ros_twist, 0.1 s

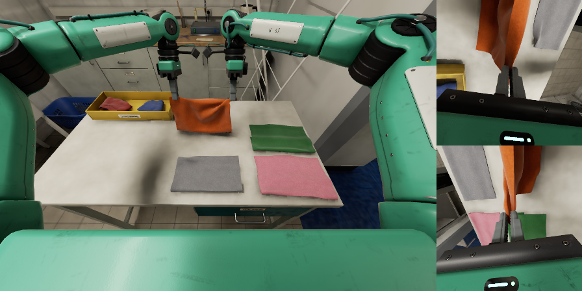R 619 -54 1065, -34 0 -94, 94 0 -34, 6. L 633 167 1058, -34 -1 -94, -94 1 34, 4. Base. Head 0 52. Camera 132 0 1386, 62 0 -79, 0 -100 0

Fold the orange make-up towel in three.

right_twist: {linear: {x: -0.072, y: 0.004, z: -0.037}, angular: {x: 0.00, y: 0.00, z: 0.00}}
right_gripper: {position: 0.008}
left_twist: {linear: {x: -0.076, y: 0.002, z: -0.038}, angular: {x: 0.00, y: 0.00, z: 0.00}}
left_gripper: {position: 0.000}
cmd_vel: {linear: {x: 0.000, y: 0.000}, angular: {z: 0.00}}
head: {pan: 0.00, tilt: 0.00}
